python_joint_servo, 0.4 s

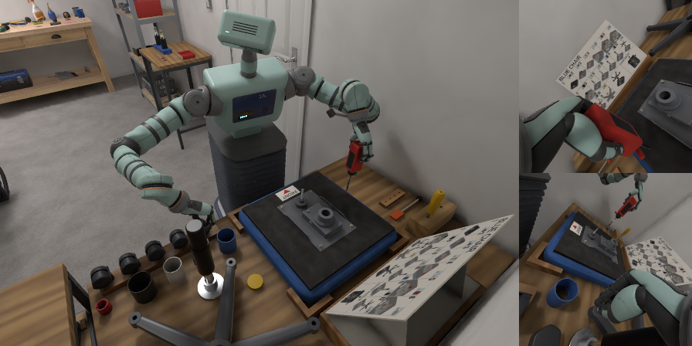R joints 48 76 -23 92 133 -87 -26, 537 -334 190, 0 0 -100, 34 94 0, 0, tips 10 36 103, 18 41 105, 3 42 105. L joints 69 52 -21 115 106 -139 106, 553 197 294, -6 -1 -100, -100 -2 6, 36, tips 13 -14 105, 17 -63 105, 3 -64 105. Torso joints 141. Base. Camera 1110 -380 839, -72 29 -64, 40 92 -3
right.servo_j([0.832, 1.324, -0.399, 1.605, 2.329, -1.527, -0.448])
right.gripper.move(0.000)
right.move_thumb(0.010, 0.036, 0.103)
right.move_index(0.018, 0.041, 0.105)
right.move_middle(0.003, 0.042, 0.105)
left.servo_j([1.206, 0.906, -0.373, 2.012, 1.849, -2.432, 1.852])
left.gripper.move(0.036)
left.move_thumb(0.013, -0.014, 0.105)
left.move_index(0.017, -0.063, 0.105)
left.move_middle(0.003, -0.064, 0.105)
torso.move(0.141)
base.move(0.000, 0.000, 0.000)

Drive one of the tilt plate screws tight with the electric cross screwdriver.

right.servo_j([0.833, 1.329, -0.397, 1.609, 2.332, -1.527, -0.445])
right.move_thumb(0.009, 0.037, 0.102)
right.move_index(0.018, 0.039, 0.105)
right.move_middle(0.003, 0.042, 0.104)
left.servo_j([1.345, 0.917, -0.631, 2.267, 1.942, -2.454, 2.240])
left.gripper.move(0.021)
left.move_thumb(0.015, -0.045, 0.095)
left.move_index(0.017, -0.043, 0.099)
left.move_middle(0.004, -0.053, 0.102)
torso.move(0.140)
